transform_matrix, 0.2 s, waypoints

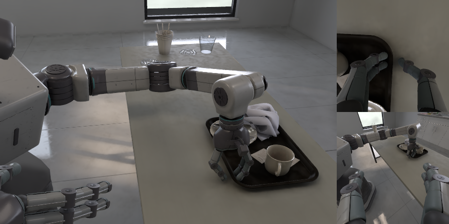R 629 -90 290, -19 89 -42, 97 23 4, 126, tips 0 -75 146, 12 74 147, -12 74 147. L 725 350 22, 15 -5 -99, -72 -70 -7, 22, tips 0 20 145, 12 -19 147, -12 -19 147. Camera 923 -252 592, -47 71 -53, 82 57 2
right matrix: -0.129 0.972 -0.194 0.629 0.403 0.231 0.885 -0.090 0.906 0.036 -0.422 0.290; gripper: 0.126; thumb: 0.000 -0.075 0.146; index: 0.012 0.074 0.147; middle: -0.012 0.074 0.147
left matrix: 0.683 -0.715 0.150 0.725 -0.717 -0.695 -0.052 0.350 0.142 -0.072 -0.987 0.022; gripper: 0.022; thumb: 0.000 0.020 0.145; index: 0.012 -0.019 0.147; middle: -0.012 -0.019 0.147

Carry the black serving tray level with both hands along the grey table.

right matrix: -0.130 0.972 -0.194 0.629 0.403 0.231 0.886 -0.090 0.906 0.037 -0.422 0.291
left matrix: 0.638 -0.756 0.146 0.708 -0.757 -0.650 -0.062 0.345 0.141 -0.071 -0.987 0.021; gripper: 0.021; middle: -0.012 -0.019 0.146
